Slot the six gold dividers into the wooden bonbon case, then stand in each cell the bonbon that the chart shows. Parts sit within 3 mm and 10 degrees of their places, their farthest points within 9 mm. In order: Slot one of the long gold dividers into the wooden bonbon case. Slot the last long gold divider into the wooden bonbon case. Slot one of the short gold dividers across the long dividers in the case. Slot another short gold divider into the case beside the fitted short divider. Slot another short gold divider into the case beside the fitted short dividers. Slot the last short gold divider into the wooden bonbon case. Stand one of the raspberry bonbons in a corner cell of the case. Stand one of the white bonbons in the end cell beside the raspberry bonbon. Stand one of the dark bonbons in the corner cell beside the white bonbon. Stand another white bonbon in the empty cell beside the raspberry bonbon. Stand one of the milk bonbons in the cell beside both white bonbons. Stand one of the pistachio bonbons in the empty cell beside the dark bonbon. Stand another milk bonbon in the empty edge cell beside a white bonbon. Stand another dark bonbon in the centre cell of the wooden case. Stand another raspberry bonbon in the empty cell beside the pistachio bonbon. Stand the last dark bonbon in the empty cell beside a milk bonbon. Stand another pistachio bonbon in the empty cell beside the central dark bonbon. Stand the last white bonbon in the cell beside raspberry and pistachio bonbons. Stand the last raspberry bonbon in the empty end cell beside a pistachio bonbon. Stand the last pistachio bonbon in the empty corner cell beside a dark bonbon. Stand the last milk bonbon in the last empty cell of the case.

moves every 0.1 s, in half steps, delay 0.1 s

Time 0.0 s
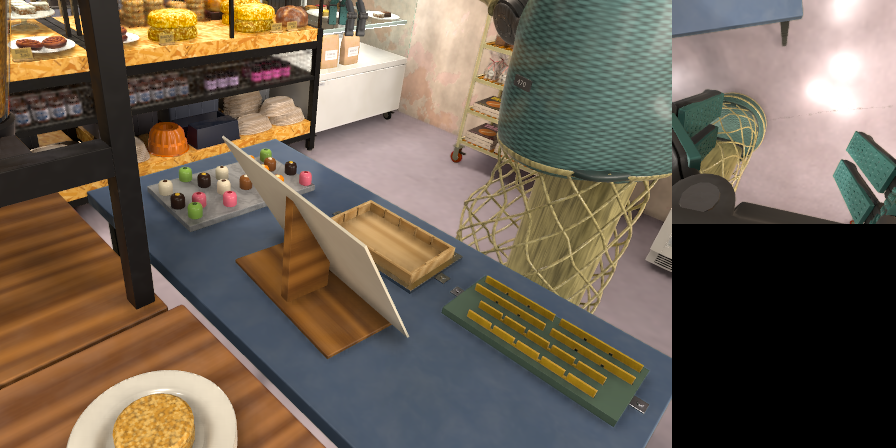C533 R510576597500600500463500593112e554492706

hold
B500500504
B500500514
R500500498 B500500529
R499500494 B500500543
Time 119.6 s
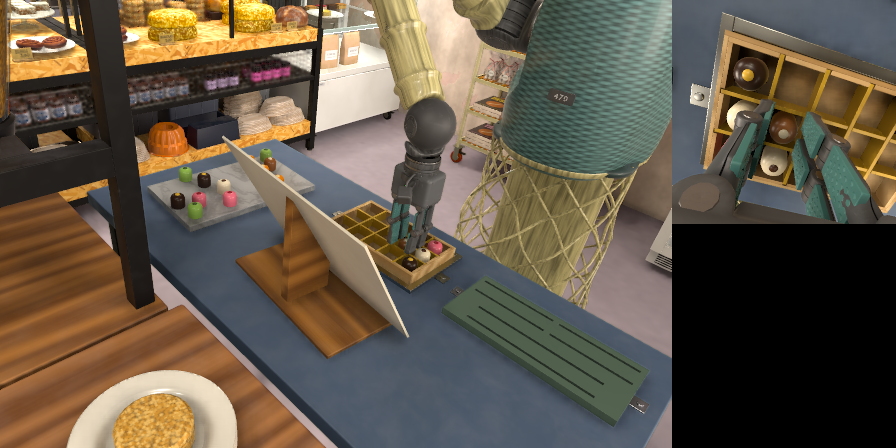C533 R547637454500600499428500569028e515501539

hold
hold
R502486500e497498508
R500470500e498490516
R485452508e494480534
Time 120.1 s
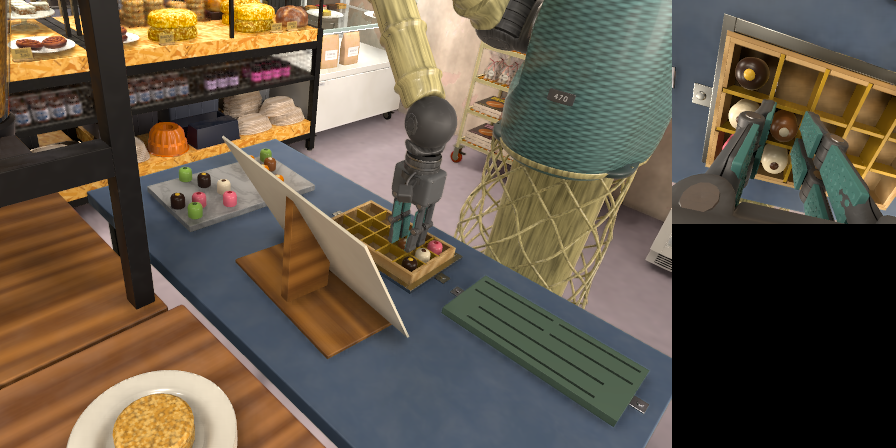C533 R547636454500600499428500569028e515501540

R468444518500498500500e486476551
R442460533500494500500e472490563
R418484544500494500500e463506572
R405500549500494500500e461516574
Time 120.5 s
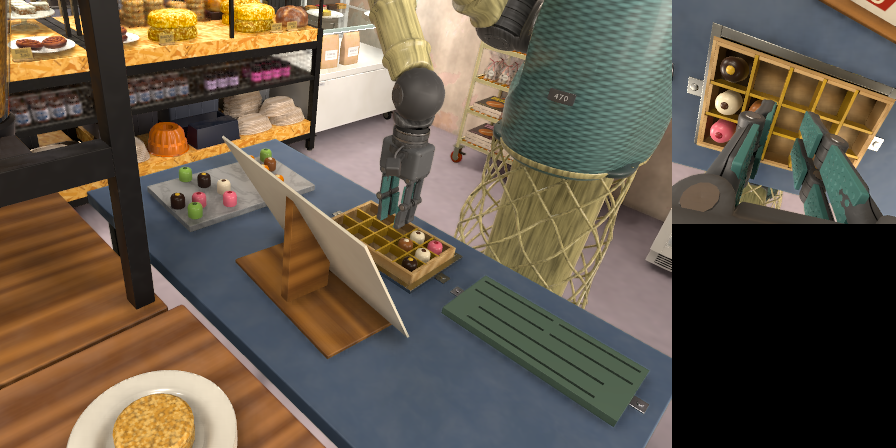C533 R538626459500600499426500567028e512497550

R403500549500494500500e463516574
R403498549502492500500e465518570
R406500547502492502500e470518567
R406502545500494502500e472520565
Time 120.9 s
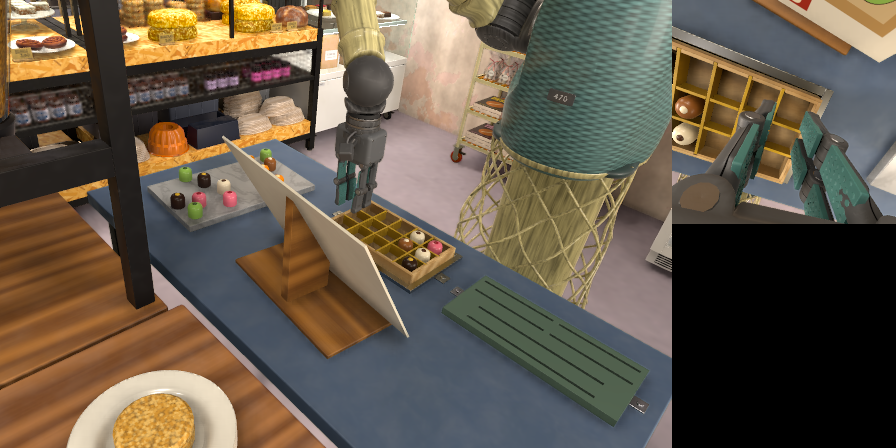C533 R517626470500600499423500563028e503500566

R404500543500494500500e474522563
R404498543500494500500e478522562
R404500543500494502500e481524556
R404500541500494502500e481524552
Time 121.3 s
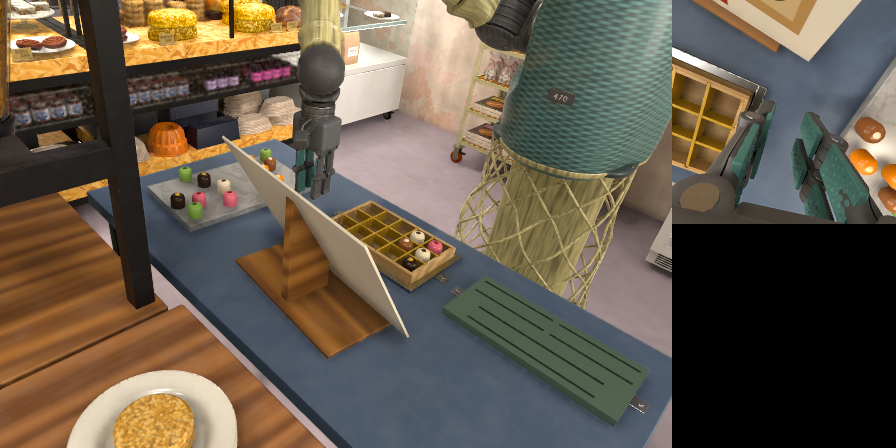C533 R496627479500600499420501560028e497505580

R405498537500492502500e484524544
R403500536502492502500e487524541
R401500536502494500500e487526537
R401498536500494500500e488526533
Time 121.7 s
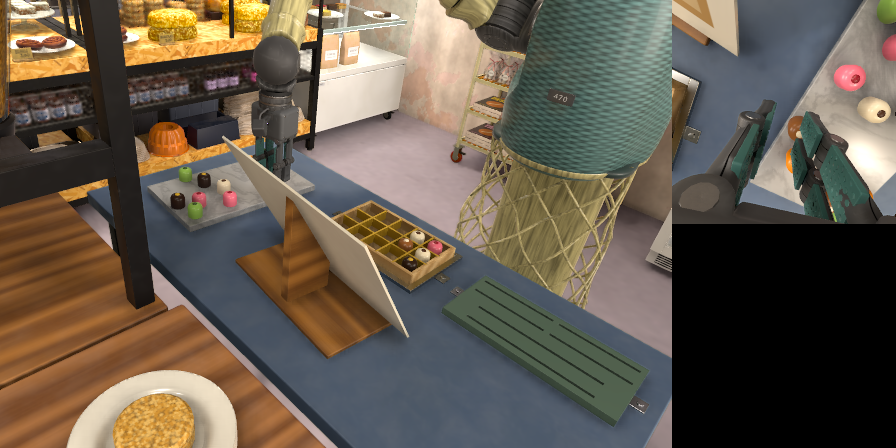C533 R475627488500600500417500555028e494511591

R401498534500494502500e489526527
R401498534500494502500
R401498532500494502500
R402500530500492502500
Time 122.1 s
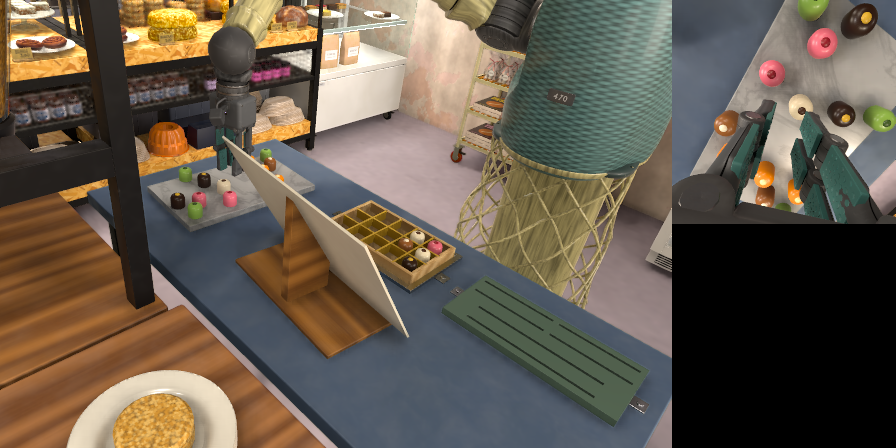C533 R453627496500600499414501551028e491517597

R402500528500492502500e491528505
R408502525500494502500e490532499
R419508522500496502500e493528495
R446516513500496502500
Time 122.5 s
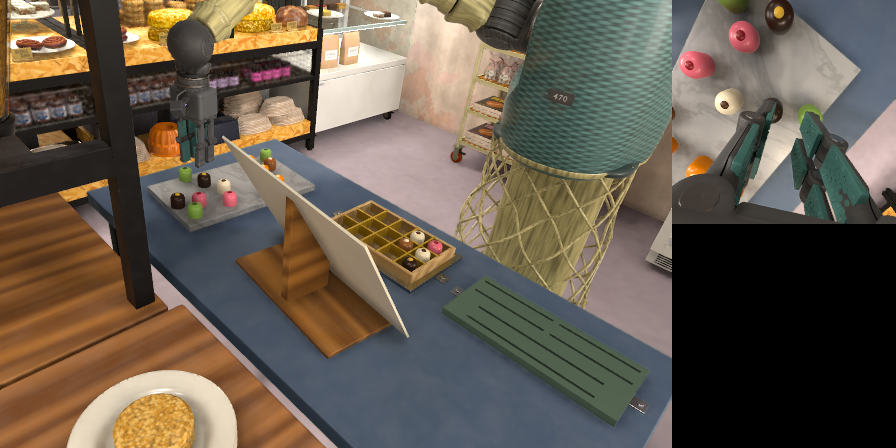C533 R433627502500600499412500547028e489523598

R475518505
R494512501
hold
hold
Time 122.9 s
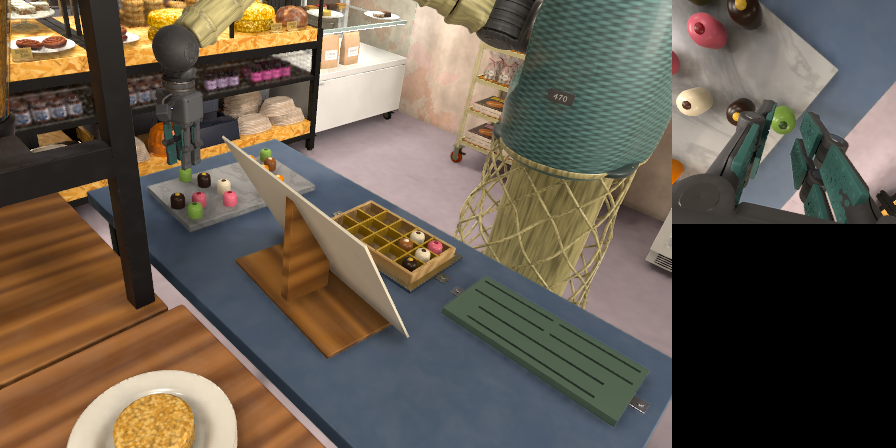C533 R427630503500600499411500546028e488526596

hold
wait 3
R504498499
hold
hold
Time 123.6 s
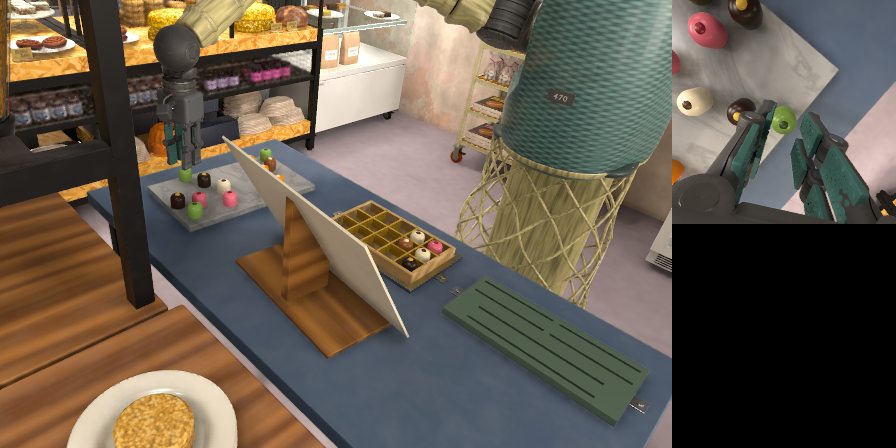C533 R427630503499600499411500546028e488526596

hold
R500504500500500500504
R500510500
R502516498
R502518498
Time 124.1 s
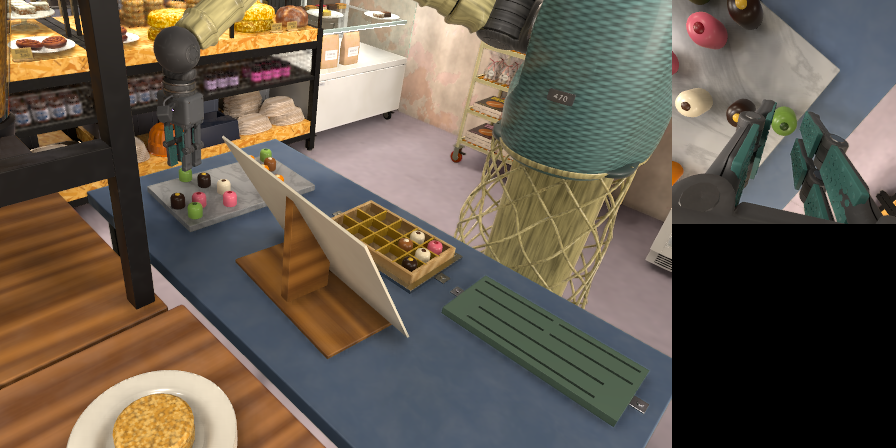C533 R427631503499600499411500546028e488527596

R502516500
R502512500
R502506500
hold
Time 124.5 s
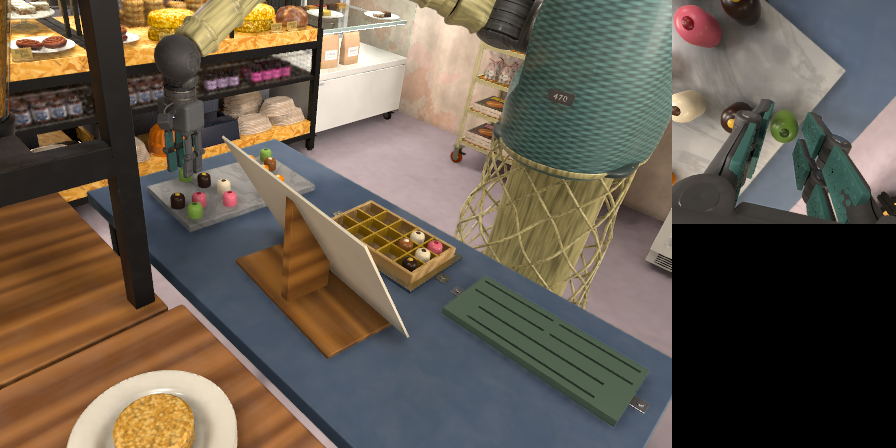C533 R427635503499600499411500546032e488528595

hold
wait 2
R500500498500500500491
hold
R502498500
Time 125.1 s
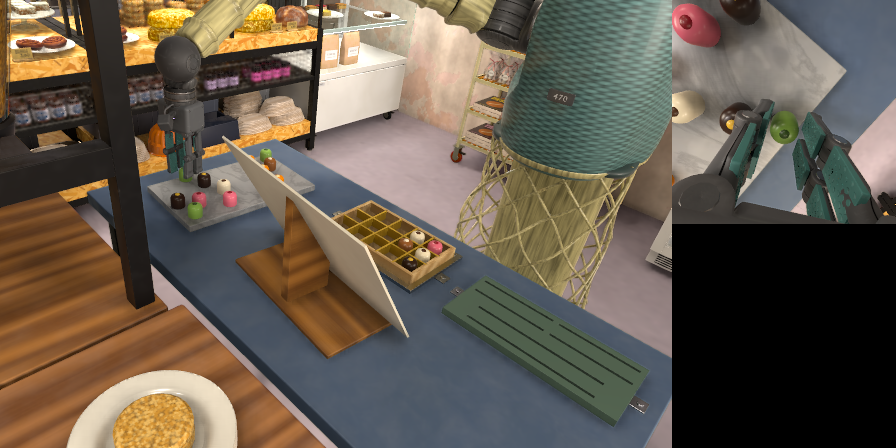C533 R427636503499600499411500546031e488528595

hold
hold
R502498498500500500495
hold
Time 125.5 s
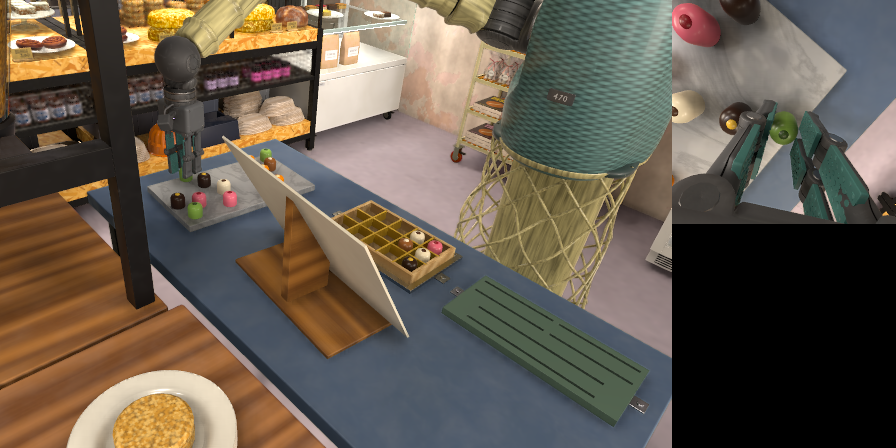C533 R427636503499600499411500546026e488528595

hold
hold
R500484500
R502468500
R506448499e504482515
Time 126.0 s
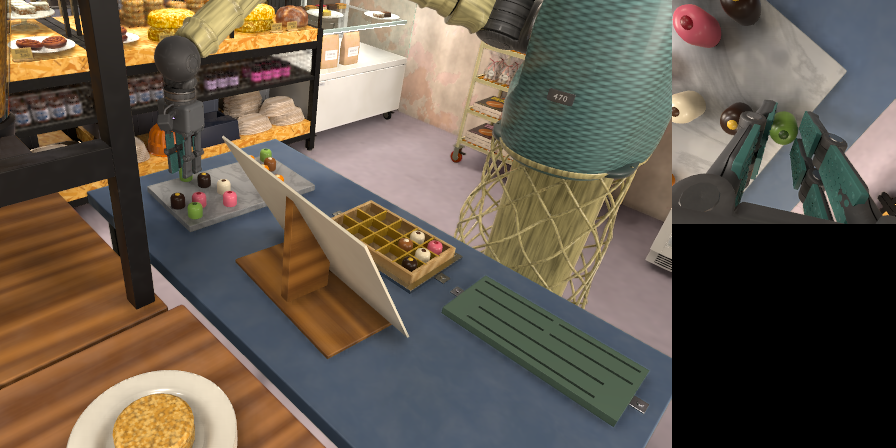C533 R427635503499600499411500546026e488528595

R516440498e506476517
R548452490502504500500e509470521
R585474482502506500500
R606490477502506500500
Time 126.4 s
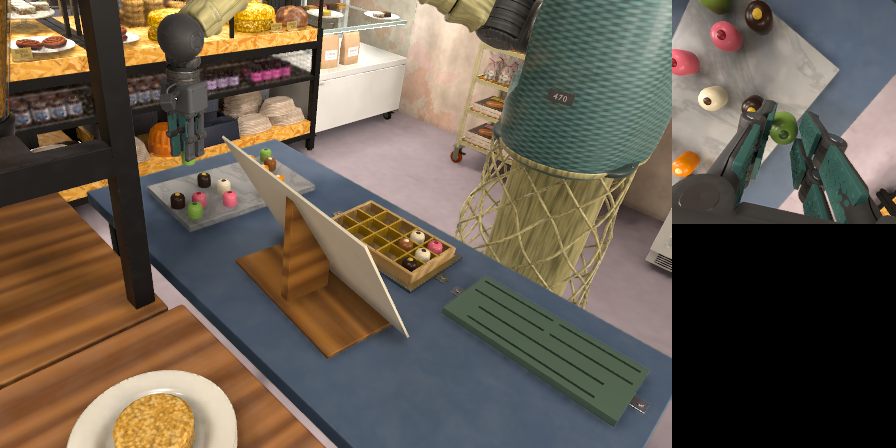C533 R432624502499600499412500547026e489522599

R608496475500508498500
R608500473500508498500e508476497
R607502469500506498500e507480491
R607502465500506498500e509476479
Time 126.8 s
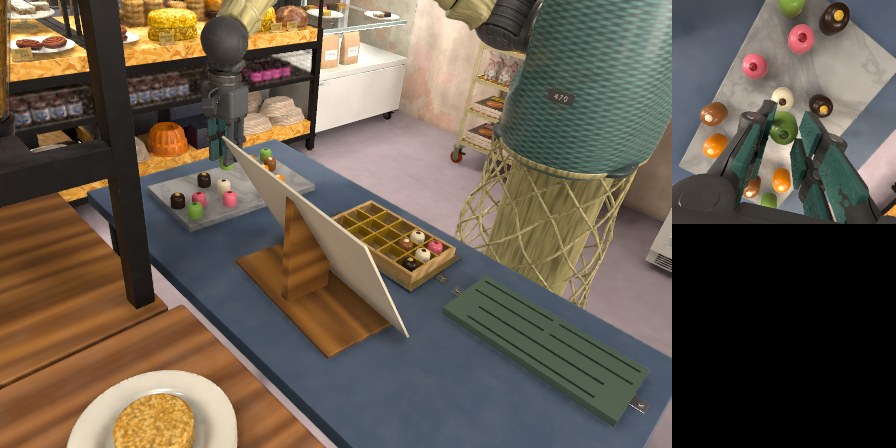C533 R454623497499600500414499551026e492515600

R608500461500508498500e510476469
R604500458500508498500e513474463
R602500456500508500500e514474455
R600500454500506500500e514476449
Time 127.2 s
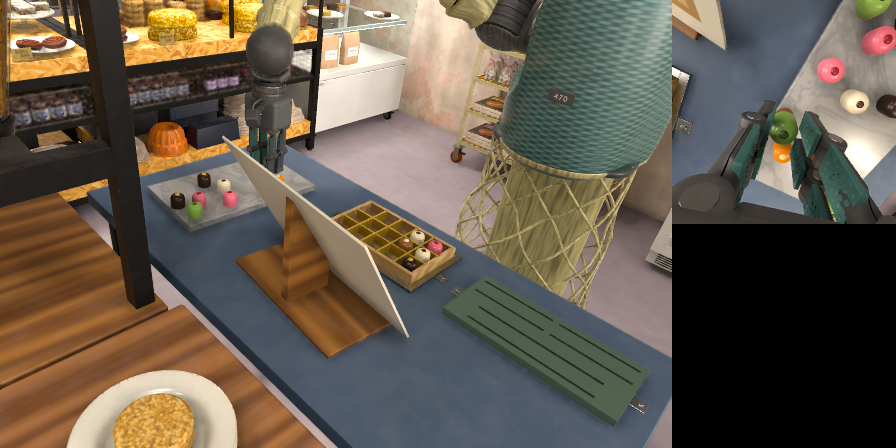C533 R477623489499600500417500556026e494510594

R599500450500506498500e517476442
R597500446500508498500e518478436
R598500444500508500500e520480432
R596500441500506500500
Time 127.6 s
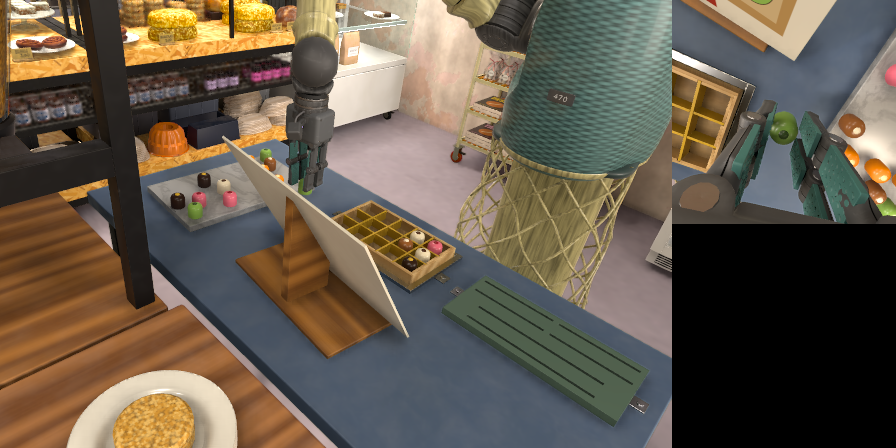C533 R498624478499600500420499560026e498504581

R594500439500506498500
R590500437498508498500e530486423
R589502434498508500500e530492423
R587500432500506500500e534494420
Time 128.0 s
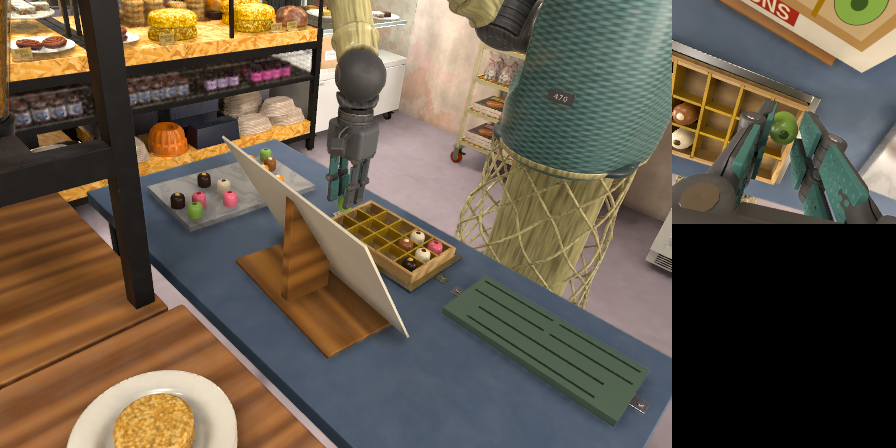C533 R518624465499600500423499564026e504500564

R581500429500506500500e536496418
R575512435498506498500e534504424
R561524447498506498500e531510431
R536532470498504500500e518516454
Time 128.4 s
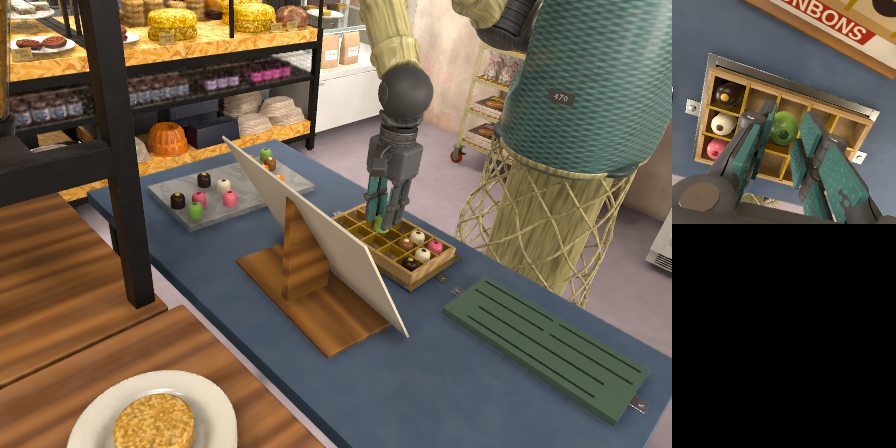C533 R535625450499600500427499568026e512499546

R513532490
R500520500
hold
hold
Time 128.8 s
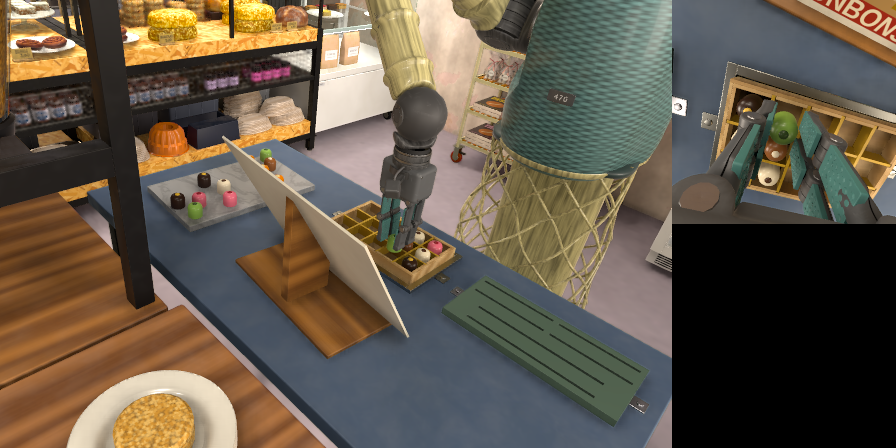C533 R540631446499600499428500569026e514502540

hold
hold
hold
R500500502
hold
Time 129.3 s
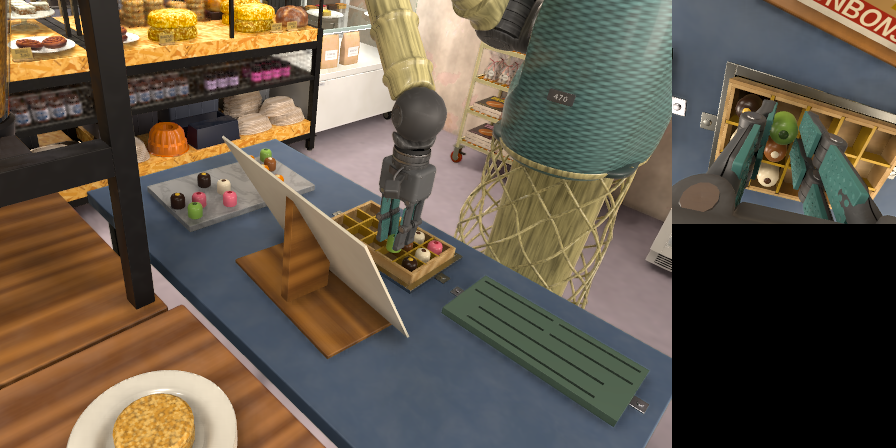C533 R540631446499600499428500569026e514502540

hold
hold
R500508500
R500516500
R500524500
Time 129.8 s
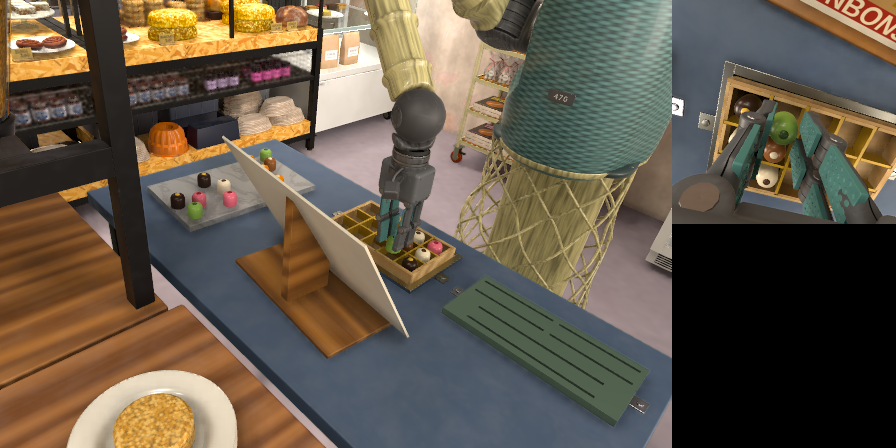C533 R539632447499600499428500569026e514502540

R500526498
R500520500
R500512500
hold
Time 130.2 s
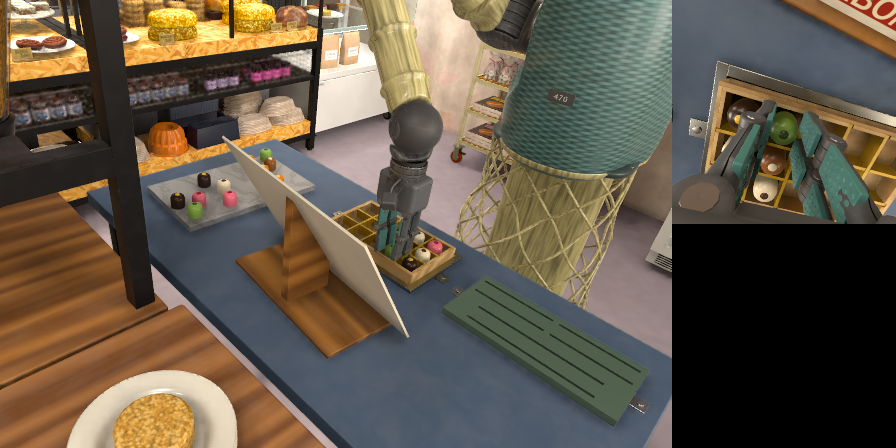C533 R539637447499600499428500569026e514504537

hold
hold
R500500500500500500510
R500500500500500500503
hold
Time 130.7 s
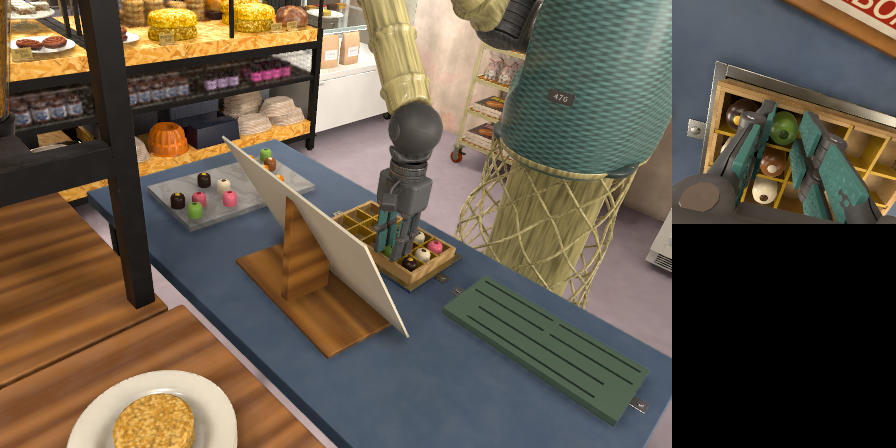C533 R539637447499600499428500569028e514505537

hold
hold
hold
hold
R500484500e495498509
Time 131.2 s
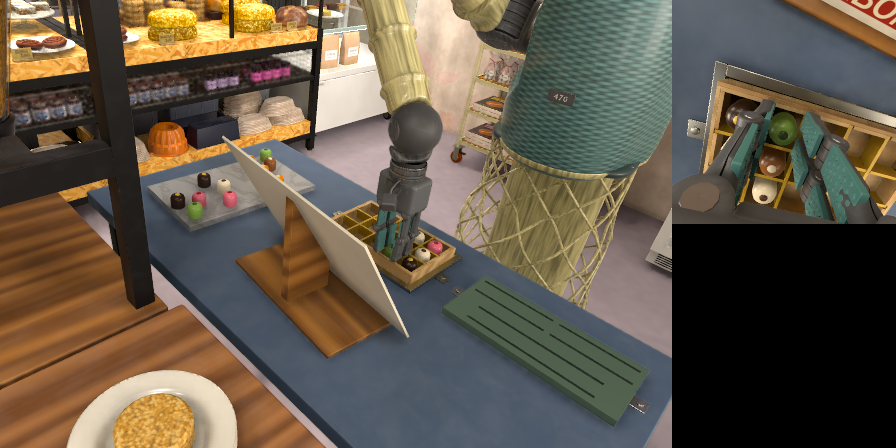C533 R539637447499600499428500569030e514505537

R498468502e494490517
R482452516e489478537
R464446532500498500500e483474556
R439464553500496500500e471486573
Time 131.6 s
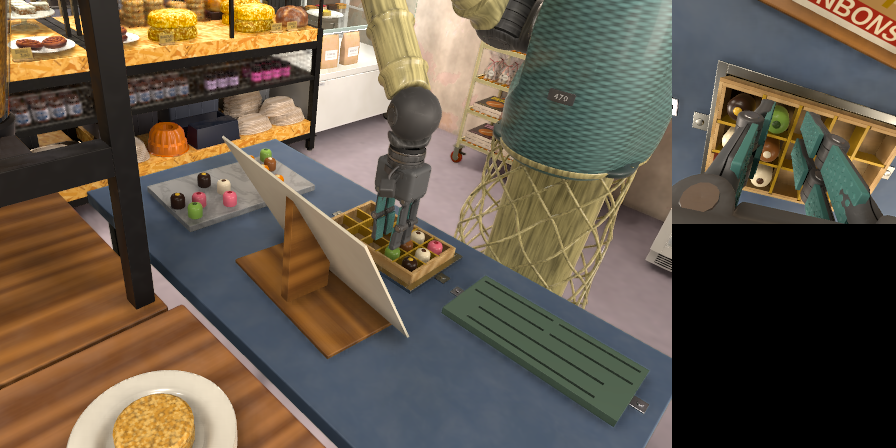C533 R537630449499600499428500569030e513502541

R421488567500496500500e462500582
R413500570502496500500e459508584
R411500570502494500500e463510584
R409500569e465512584
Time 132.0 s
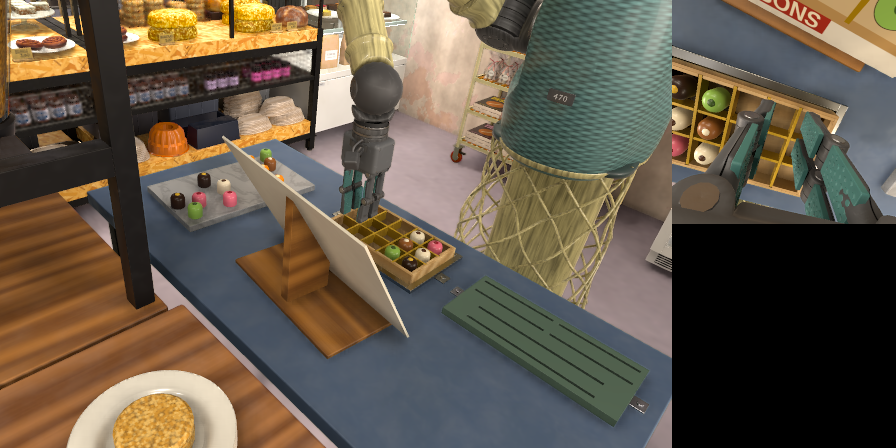C533 R520627462499600499425500567030e506501558

R409498567500496500500e470514583
R405498565500496500500e472516579
R408500561500494500500e477518576
R406500561e479520572
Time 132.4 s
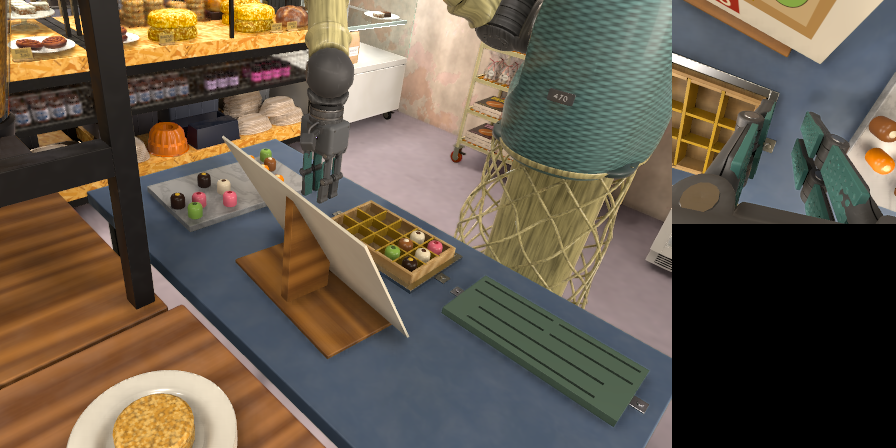C533 R500627477500600499423501564030e499504577

R406500559502496502500e482522566
R409500553502496502500e485522559
R420506547500496502500e488522549
R446514532500496500500e491520527
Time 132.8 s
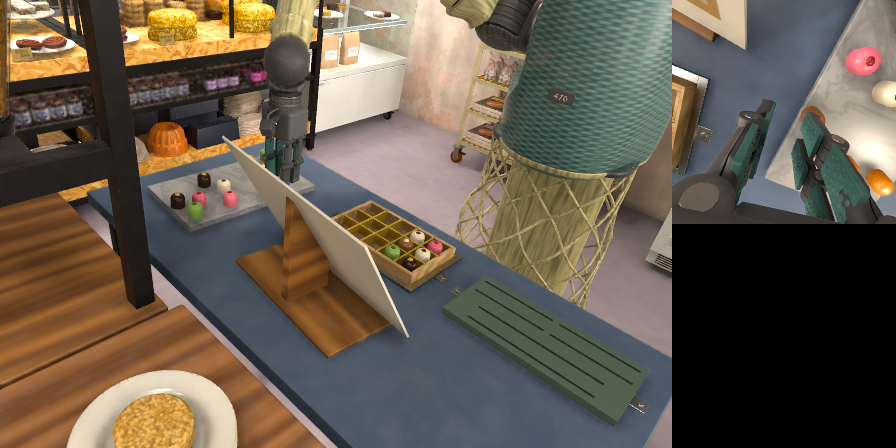C533 R480627489500600499421500561030e494509591

R474520515e493516507
R492516503
hold
hold
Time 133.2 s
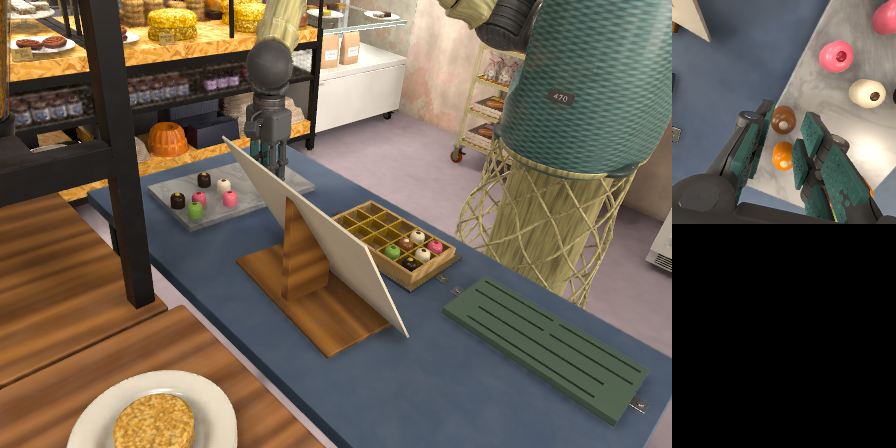C533 R474631493500600499420500560030e493513595

R502498500
hold
hold
R502498498
R504498499
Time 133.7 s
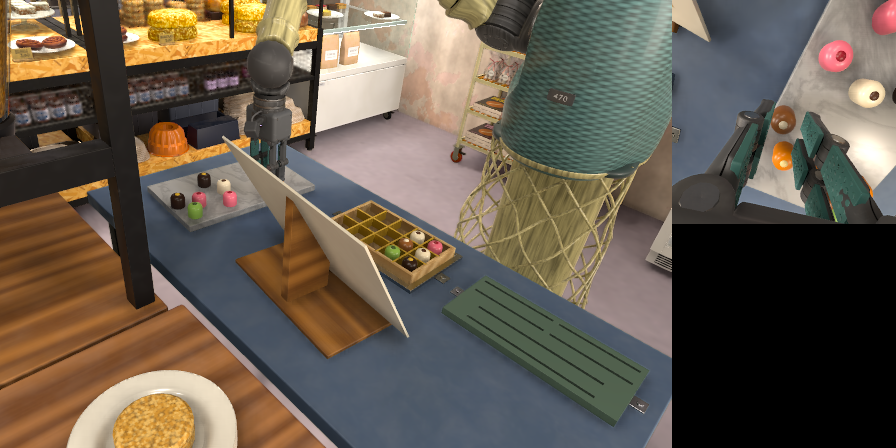C533 R474631493500600499420500560030e493513595

hold
R502500498
hold
hold
R500504500500500502503
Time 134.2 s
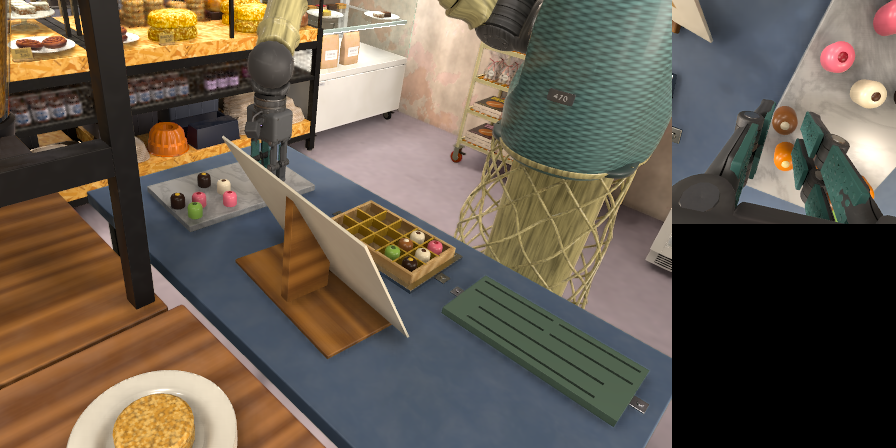C533 R475631492500600500420500560030e493512595

R500512500
R502516500500500500500
R502518500
R500516500
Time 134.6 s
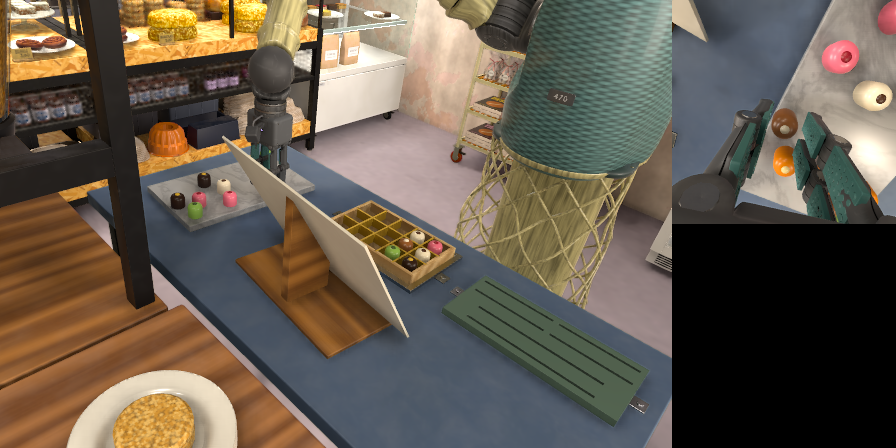C533 R475633492499600499420500560032e493513594

R500514500
hold
hold
hold
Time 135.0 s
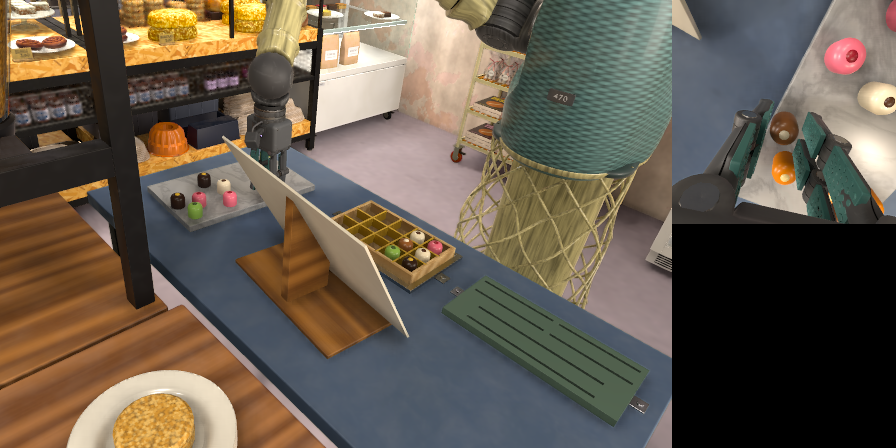C533 R474636492499600499420500560033e492514593

hold
R502500498500500500490
hold
hold
hold
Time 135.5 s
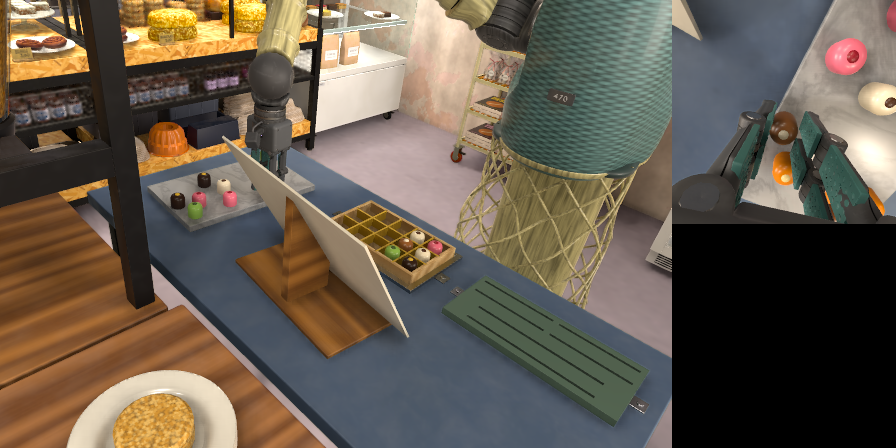C533 R475636492499600499420500560026e492514593

hold
R502498500500500500496
hold
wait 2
R500486500
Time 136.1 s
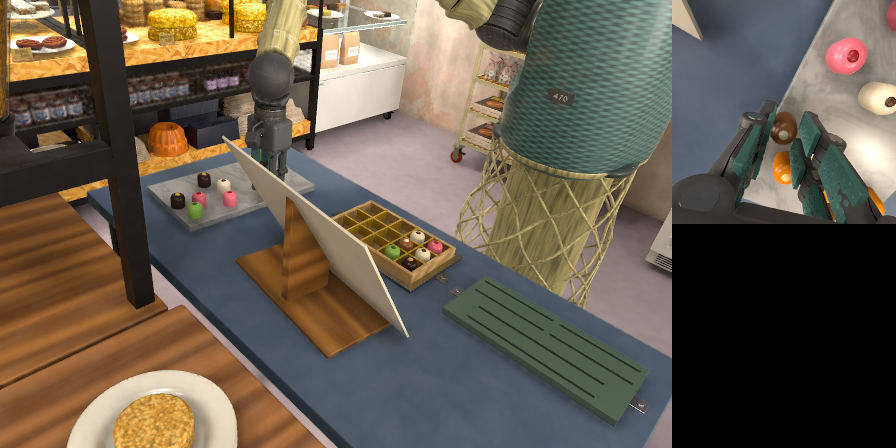C533 R475636492499600499420500560025e492514593

R500470500
R504452499e506484517
R512444497e508480517
R542454487502502500500e510474501
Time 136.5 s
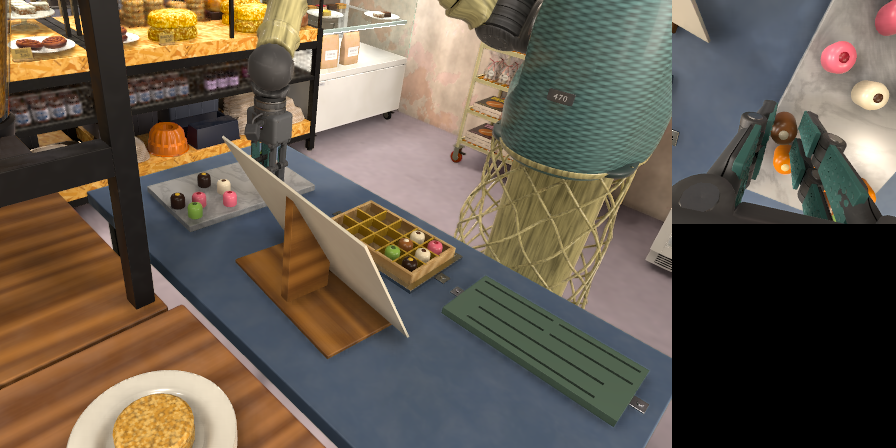C533 R475630492499600499420500560025e493512595

R574470475502504500500e513470479
R595488467500504500500e514470465
R601496466500504500500e515474458
R603500468500504500500e518472454
